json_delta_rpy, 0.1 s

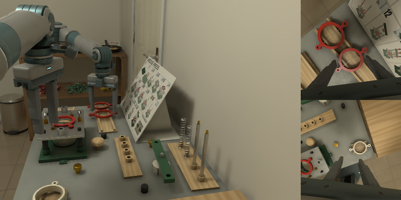R 441 -264 1018, 0 1 -100, -50 -86 -1, 52. L 628 227 845, 0 0 -100, 88 -47 0, 99. Base. Camera 536 -932 1326, 25 90 -35, 97 -25 4

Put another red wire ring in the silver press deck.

{"left": {"position": {"x": 0.0, "y": 0.0, "z": -3.7}}}
